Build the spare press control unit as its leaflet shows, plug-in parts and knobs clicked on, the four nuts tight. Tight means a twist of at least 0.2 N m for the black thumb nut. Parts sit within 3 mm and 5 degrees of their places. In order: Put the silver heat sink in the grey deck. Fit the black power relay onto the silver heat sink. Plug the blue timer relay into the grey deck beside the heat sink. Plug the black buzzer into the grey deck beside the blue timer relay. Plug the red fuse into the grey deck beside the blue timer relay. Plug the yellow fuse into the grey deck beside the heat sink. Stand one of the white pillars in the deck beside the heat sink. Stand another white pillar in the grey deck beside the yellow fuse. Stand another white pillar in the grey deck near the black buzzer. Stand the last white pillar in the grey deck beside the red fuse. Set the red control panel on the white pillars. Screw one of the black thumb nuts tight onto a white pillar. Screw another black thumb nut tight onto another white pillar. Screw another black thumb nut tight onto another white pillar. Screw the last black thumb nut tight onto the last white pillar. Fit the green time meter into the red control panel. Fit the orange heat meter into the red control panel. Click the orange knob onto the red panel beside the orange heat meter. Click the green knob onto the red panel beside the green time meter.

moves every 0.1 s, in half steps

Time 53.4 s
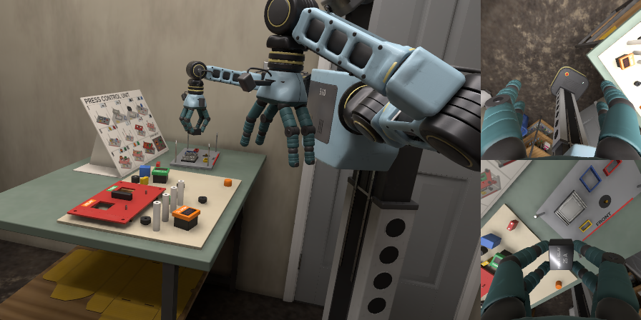C516 R464566583502600499579499562030t519478630i519524631m481523631r481477631e536519605 L525534401500600500440500580112t519566631i519434631m481434631r481566631e579510357

R481510563503586499500
R482512561503586499500
R482520559503584499500
R489540547504566501500
R492562531504544501500
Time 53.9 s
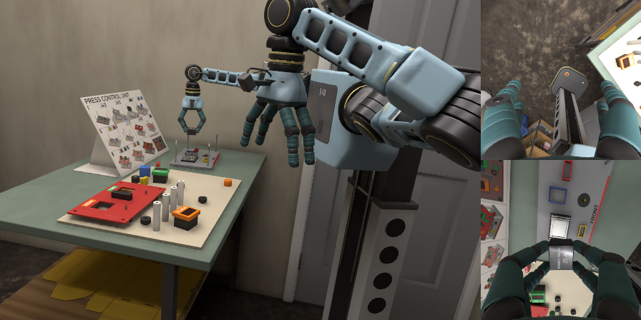C516 R460571596503600499600498505030t519478630i519524631m481523631r481477631e535520605 L525534401500600500440500580112t519566631i519434631m481434631r481566631e579510357

R497582514502522501500
R500590506
R502584501
R503568499
R503542497
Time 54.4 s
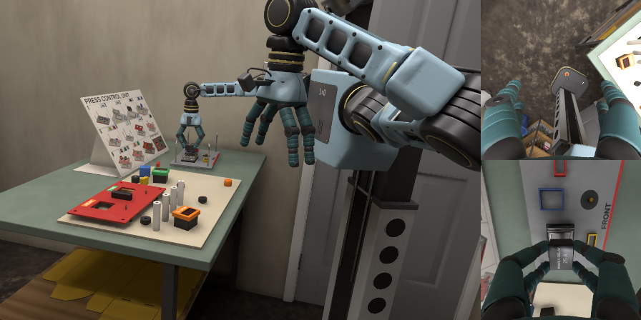C516 R459587598503600499600497495030t519478630i519524631m481523631r481477631e534523604 L525534401500600500440500580112t519566631i519434631m481434631r481566631e579510357

hold
hold
hold
hold
hold
R502506501
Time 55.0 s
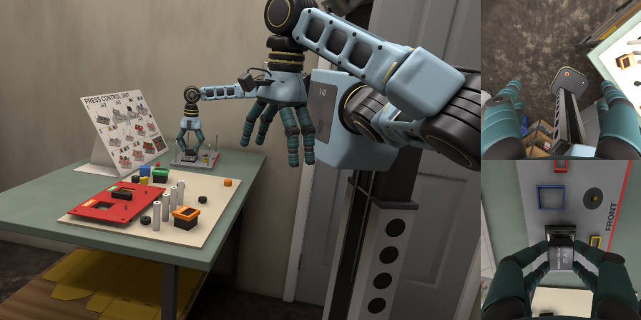C516 R459591598502600499600498495030t519478630i519524631m481523631r481477631e534523604 L525534401500600500440500580112t519566631i519434631m481434631r481566631e579510357

R502514501497500501500
R504518501
R502514501
R502512501
R503510499
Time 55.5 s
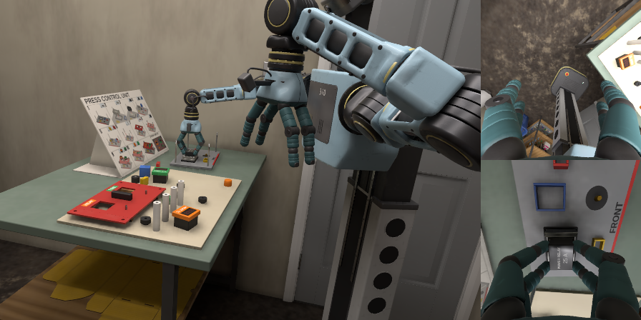C516 R459594598502600498600498495030t519478630i519524631m481523631r481477631e533524604 L525534401500600500440500580112t519566631i519434631m481434631r481566631e579510357

hold
R503502499
hold
hold
Rt500508498i500486496m500486496r500514496
Rt500499500i500499500m500499500r500499500
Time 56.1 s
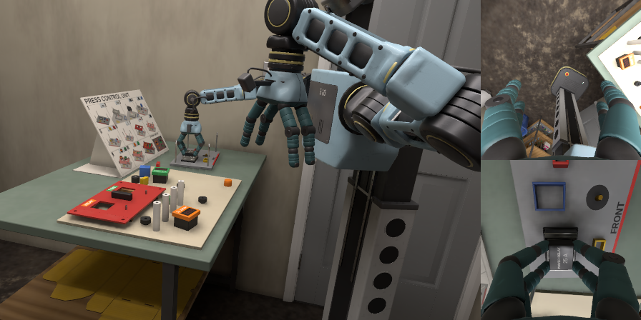C516 R459595598502600499600498495031t519477630i519524631m481524631r481477631e533524604 L525534401500600500440500580112t519566631i519434631m481434631r481566631e579510357

Rt500498500i500502500m500502500r500498500
Rt500496500i500504500m500504500r500496500
Rt500493500i500507500m500507500r500493500
Rt500493501i500507500m500507500r500493500
Ri500504500m500505500r500495500
Rm500502500
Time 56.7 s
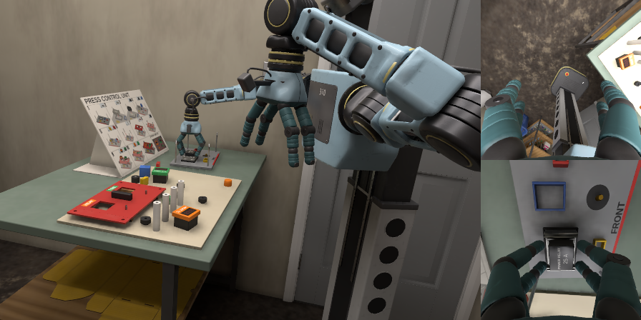C516 R459595598502600498600498495046t519469631i519531631m481531631r481469631e533524604 L525534401500600500440500580112t519566631i519434631m481434631r481566631e579510357

hold
hold
R502478501t500503500i500496500m500496500r500504500
R502452501t500509498i500487498m500487498r500513498
R502418501t500504499i500495499m500494499r500506499
R501396496498498499500t500499500i500501500m500501500r500499500
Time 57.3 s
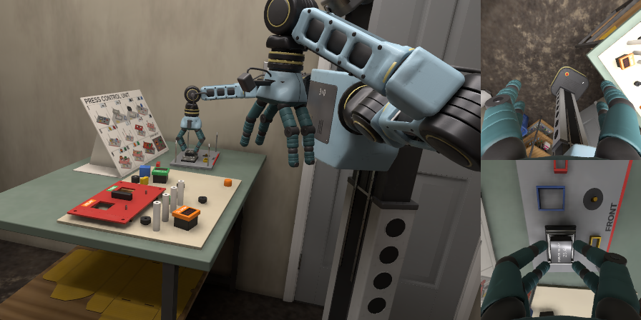C516 R459589598502600498600498495034t519474630i519524630m481524630r481476630e534523604 L525534401500600500440500580112t519566631i519434631m481434631r481566631e579510357

R493388483498486499500t500497501i500505501m500505501r500495501
R484398465498470499500
R471424442500448500500
R461452422500432500500
R454472411500422500500e436500464
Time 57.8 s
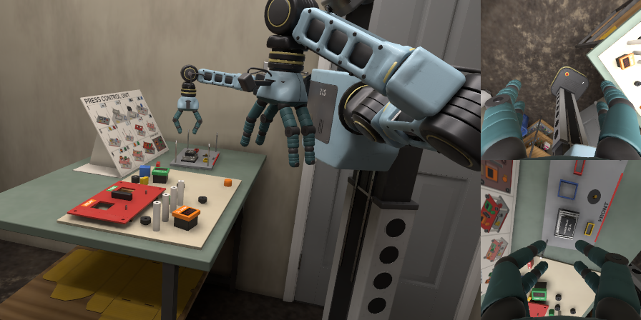C516 R455570590502600498598499520042t519471631i519529631m481529631r481471631e530521602 L525534401500600500440500580112t519566631i519434631m481434631r481566631e579510357

R451484406500418500500
R451488406499416502500
R451492406499416502500
R453498406499418502500
R453504406499418502500
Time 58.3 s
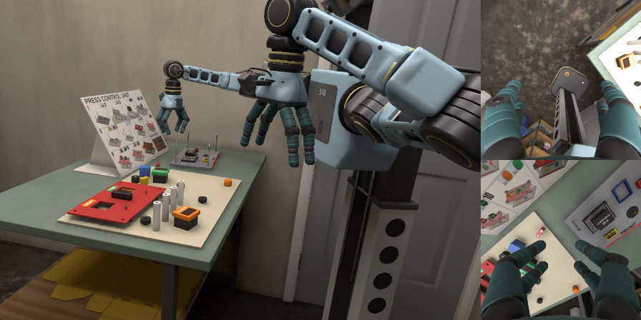C516 R444567570503600499569499573042t519471631i519529631m481529631r481471631e516522592 L525534401500600500440500580112t519566631i519434631m481434631r481566631e579510357

R453512406499418504500
R453520406499418504500
R453532406499418504500
R454546409501420504500
R458564417501426504500
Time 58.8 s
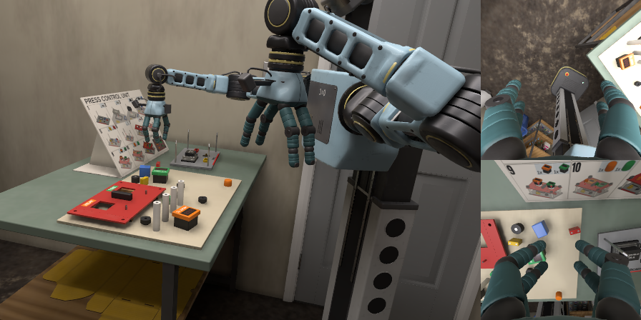C516 R434573550502600500515500599042t519471631i519529631m481529631r481471631e504523578 L525534401500600500440500580112t519566631i519434631m481434631r481566631e579510357

R464578429501436504500
R476578452499456504500
R487568475499476504500
R497544491
hold
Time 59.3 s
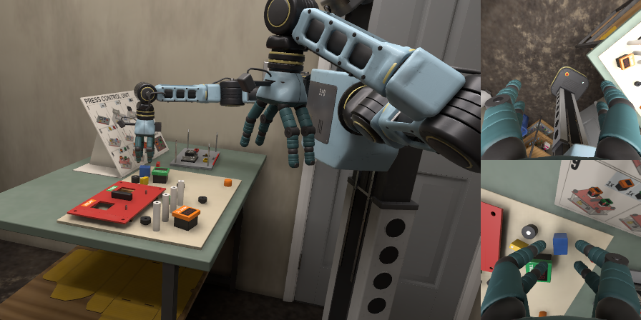C516 R428587540500600500484500599042t519471631i519529631m481529631r481471631e500528568 L525534400500600500440500580112t519566631i519434631m481434631r481566631e579510357

R502506501499500502500
hold
hold
R503516503
R503534503500498500500
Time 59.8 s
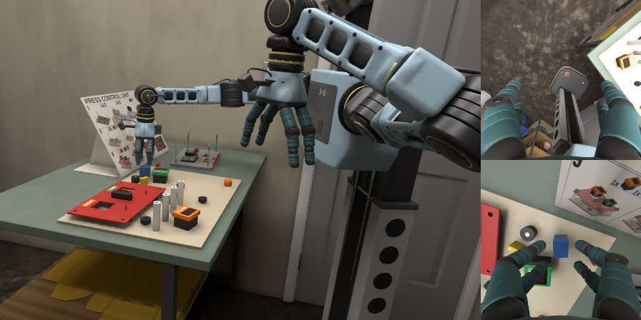C516 R428589540500600500483500599042t519471631i519529631m481529631r481471631e500529568 L525534400500600500440500580112t519566631i519434631m481434631r481566631e579510357

R503548503
R504546501
R504532501
hold
hold
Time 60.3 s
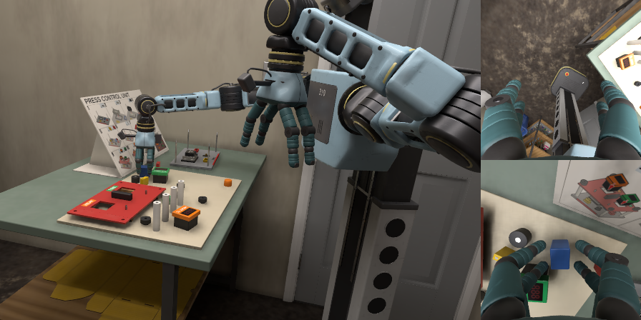C516 R428597540500600500482500598042t519471631i519529631m481529631r481471631e500532567 L525534400500600500440500580112t519566631i519434631m481434631r481566631e579510357

hold
Rt500506500i500494500m500494500r500506500
Rt500503500i500496500m500496500r500504500
Rt500512497i500482495m500482495r500518495
Rt500505500i500495500m500495500r500505500
Rt500504501i500497501m500497501r500503501
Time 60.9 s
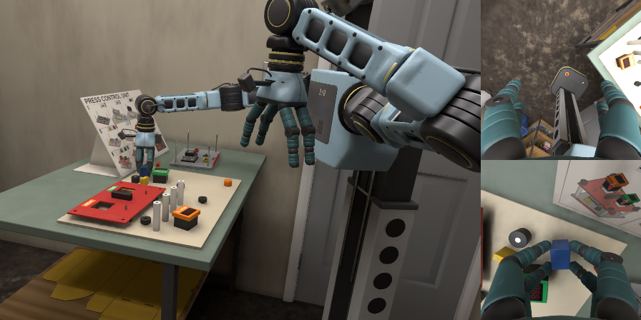C516 R428597540500600500482500598025t519479630i519519630m481520630r481480630e500532567 L525534400500600500440500580112t519566631i519434631m481434631r481566631e579510357

Rt500505499i500492498m500491498r500509498
Rt500516493i500475489m500474489r500525489
Rt500524488i500464479m500463479r500536479
R502496501t500521491i500468483m500467482r500532483
R502484501t500519492r500531484
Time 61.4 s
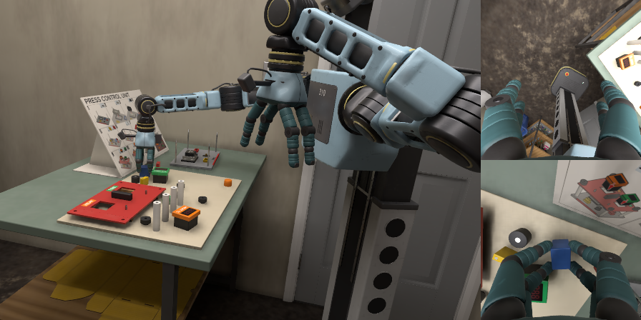C516 R428597540500600500482500598021t519481630i519518630m481519630r481482630e500532567 L525534400500600500440500580112t519566631i519434631m481434631r481566631e579510357

R502468501r500530484
R502450501
R502438501
R504436501
R502442501
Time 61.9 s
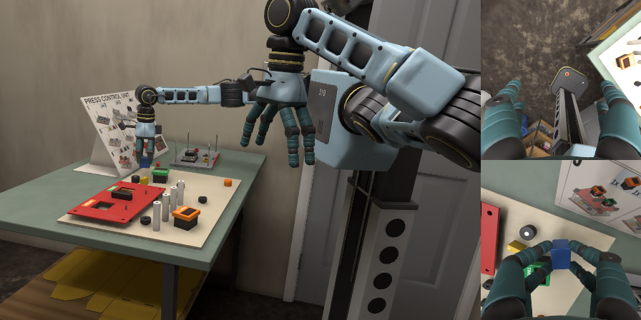C516 R428589540499600500482500598022t519481630i519518630m481519630r481482630e500529569 L525534400500600500440500580112t519566631i519434631m481434631r481566631e579510357

R504460501
hold
hold
hold
hold
R508482515
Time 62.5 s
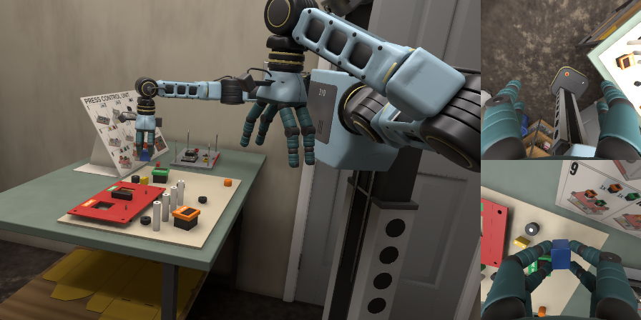C516 R428582540500600500483500598021t519481630i519518630m481519630r481482630e500527569 L525534401500600500440500580112t519566631i519434631m481434631r481566631e579510357

R514466534500502500500
R525444565501506498500
R532434587501508498500
R539436606501510498500
R544446616501510498500
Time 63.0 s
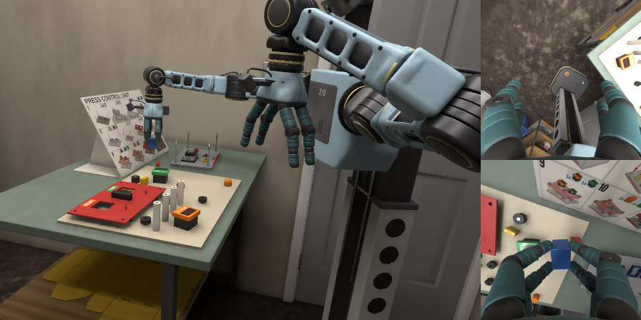C516 R433572553500600501486499599021t519481630i519518630m481519630r481482630e505523580 L525534401500600500440500580112t519566631i519434631m481434631r481566631e579510357

R547464625501512496500
R548480630501512496500
R550492630501512496500
R550498630501512496500
R550498630501512498500
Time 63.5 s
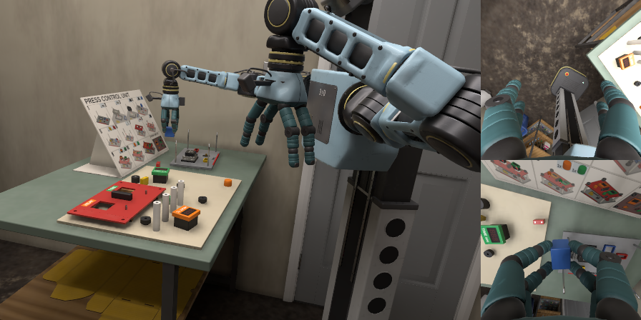C516 R443568580502600501495499600021t519481630i519518630m481519630r481482630e517521593 L525534401500600500440500580112t519566631i519434631m481434631r481566631e579510357

R550502630501512498500
R548512628501512498500
R547524625503512497500
R544542620503510497500
R542560609503510497500
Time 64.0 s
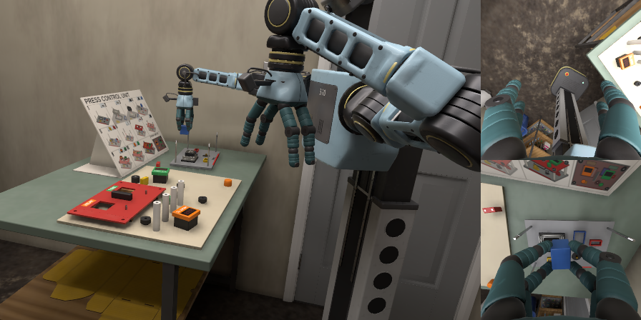C516 R452571607504600501503499600021t519481630i519518630m481519630r481482630e527521601 L525534401500600500440500580112t519566631i519434631m481434631r481566631e579510357

R532580580
R522592549
R511586523502502501500 L503500499
R506570508
R503542499
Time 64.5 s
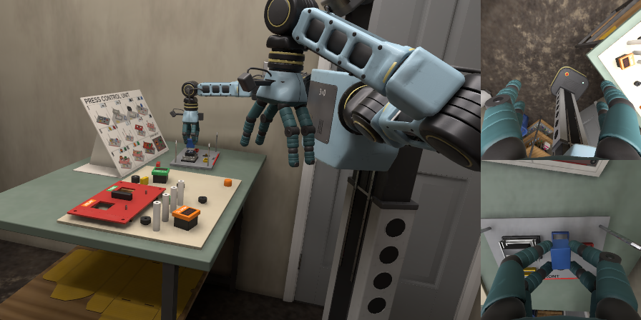C516 R457589619505600501507498600021t519481630i519518630m481519630r481482630e528524601 L525534401500600500440500580112t519566631i519434631m481434631r481566631e579510357

hold
hold
R503498499
hold
hold
R504502499500504506500
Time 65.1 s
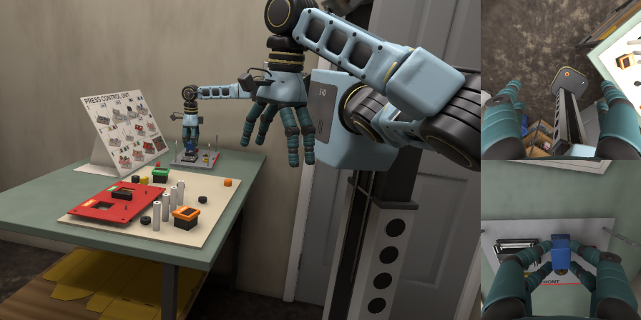C516 R457591619504600502507498600021t519481630i519518630m481519630r481482630e528525601 L525534401500600500440500580112t519566631i519434631m481434631r481566631e579510357

R504504499501508509500
R504508499501508509500
R504508501
R503510499
R503510499
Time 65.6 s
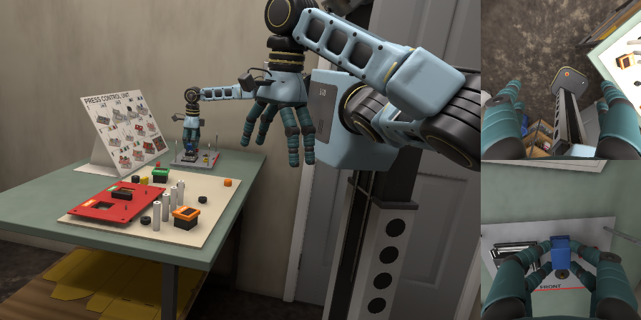C516 R457593619500600502511498599021t519481630i519518630m481519630r481482630e531525603 L525534401500600500440500580112t519566631i519434631m481434631r481566631e579510357

hold
hold
hold
R502506501
R502512501
R502516501
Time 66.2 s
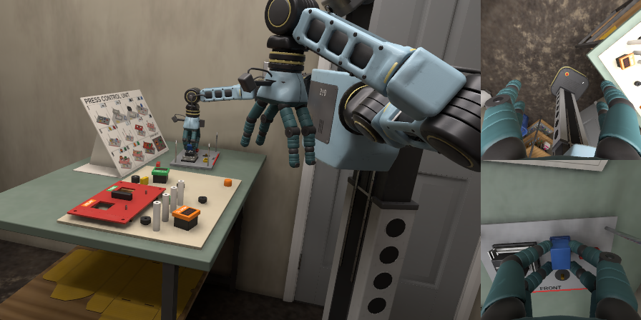C516 R457594619500600502511498599021t519481630i519518630m481519630r481482630e531525602 L525534400500600500440500580112t519566631i519434631m481434631r481566631e579510357

R500518500m501467481
R500520500
R500522500
R500522500i501468482r501531483
hold
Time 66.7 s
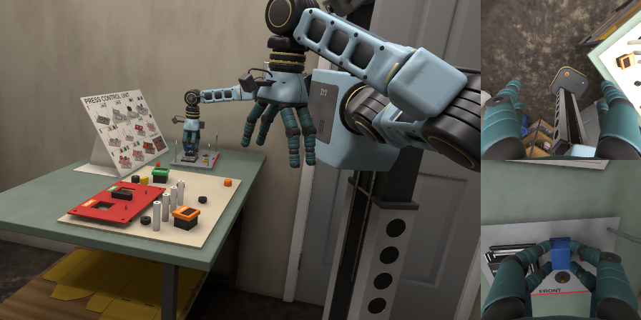C516 R457596619500600502511498599021t519481630i519518630m481519630r481482630e530526602 L525534400500600500440500580112t519566631i519434631m481434631r481566631e579510357

Rt500521491m500467482r500532483
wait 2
R502508501
R502502501
R502498501
R502492501
hold
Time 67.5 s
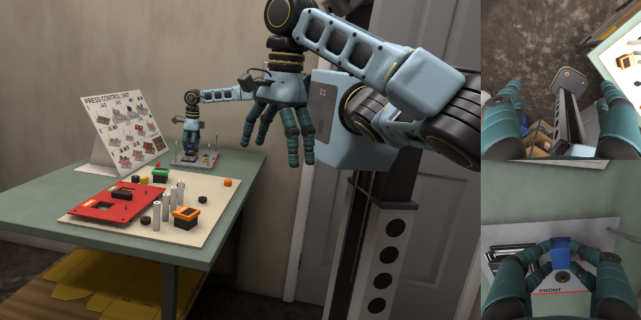C516 R457596619500600502511498599021t519481630i519518630m481519630r481482630e531526602 L525534401500600500440500580112t519566631i519434631m481434631r481566631e579510357

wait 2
Rt500516494i500475488m500474488r500525488
Rt500506498i500491497m500491497r500509497
Rt500499500i500501500m500501500r500499500
Rt500497500i500503500m500503500r500497500
Rt500496500i500505500m500505500r500496500
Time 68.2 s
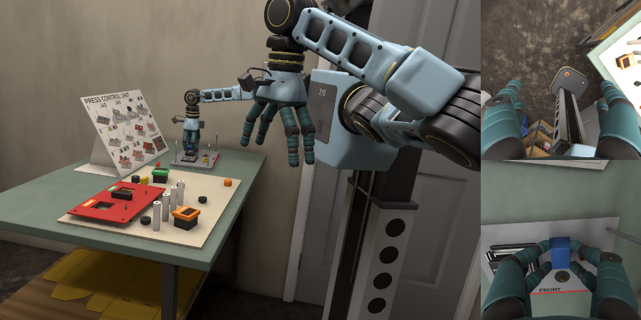C516 R457595619500600502511498599025t519479630i519520630m481521631r481480630e531526602 L525534401500600500440500580112t519566631i519434631m481434631r481566631e579510357

Rt500493500i500508500m500508500r500492500
R501498498t500493501i500507501
Rt499496501r500495501
hold
hold
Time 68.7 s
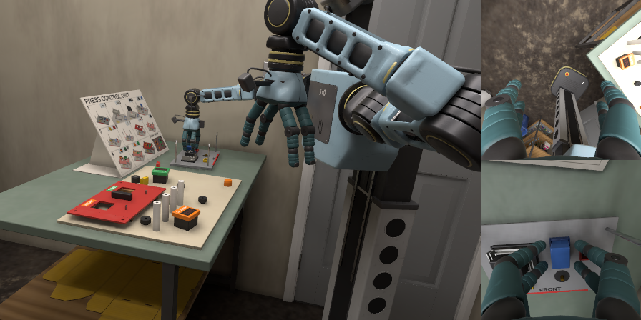C516 R457595619500600502511498599041t518471631i519528631m481529631r481471631e531526602 L525534401500600500440500580112t519566631i519434631m481434631r481566631e579510357

R503498499i500501500
hold
R503498499
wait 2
R503478499
R503456497
R504424495499498502500
R508404490500496500500
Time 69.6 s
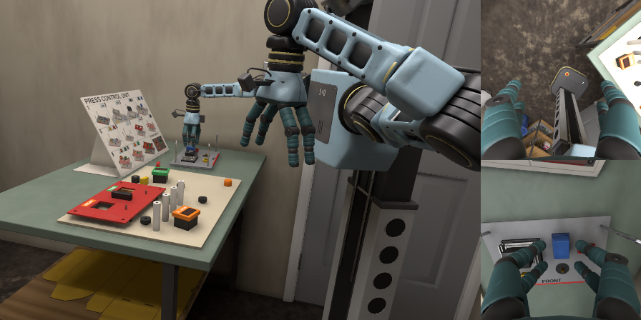C516 R457587618499600502510498599042t518471631i519529631m481529631r481471631e532524603 L525534401500600500440500580112t519566631i519434631m481434631r481566631e579510357

R512392477500488500500
R520396458500478500500
R530426436500466500500
R538462422499460497500
R535498427499464497500
